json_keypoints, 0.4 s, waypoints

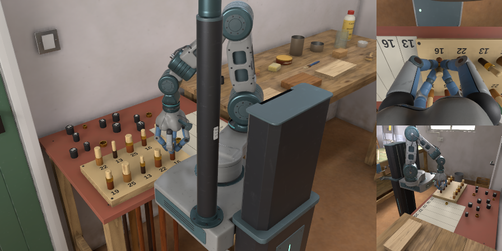R 305 1 80, 2 1 -100, 72 69 2, 14, tips 0 -16 156, 16 0 156, 0 17 157, -17 0 157. Base. Camera -579 645 827, 66 -54 -51, -64 -77 -2
{"arm": {"points": [303.0, -0.1, 200.3, 293.0, -11.1, 80.0, 317.7, 12.6, 80.7], "thumb": [0.0, -16.5, 156.0], "index": [16.4, 0.0, 156.1], "middle": [0.0, 16.8, 156.7], "ring": [-17.0, 0.0, 156.5]}, "base": [0.0, 0.0, 0.000]}

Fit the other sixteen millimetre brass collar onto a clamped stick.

{"arm": {"points": [303.5, -0.6, 195.7, 299.0, -6.5, 75.5, 313.5, 7.4, 75.9], "thumb": [0.0, 1.7, 145.9], "index": [-11.8, 0.0, 137.6], "middle": [0.0, -14.0, 135.9], "ring": [12.8, 0.0, 137.1]}}
